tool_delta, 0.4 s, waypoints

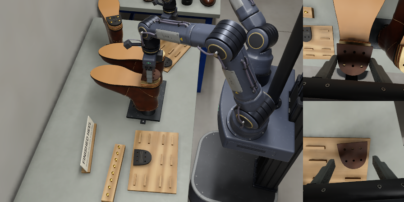R 83 1130 1441, 0 100 0, 47 0 88, 82. L -11 927 910, 0 100 -1, 15 1 99, 70. Base. Camera 1189, -1 77 63, 100 1 0

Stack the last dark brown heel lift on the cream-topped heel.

R500500510500500500500 L499500505499500500490 B500500500
